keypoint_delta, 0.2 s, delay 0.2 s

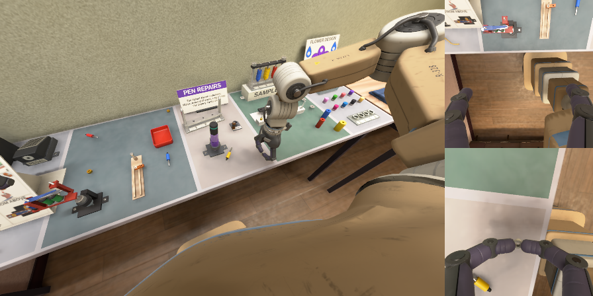R 163 500 336, 0 100 0, 43 0 -90, 6, tips 0 -12 130, 0 10 130. L -376 190 54, 0 100 0, 92 0 38, 126, tips 0 75 146, 0 -74 147. Base. Camera 1356, 0 81 59, 100 0 0

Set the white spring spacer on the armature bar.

R493408497502501494496501504t500502498i500496497 L500500500
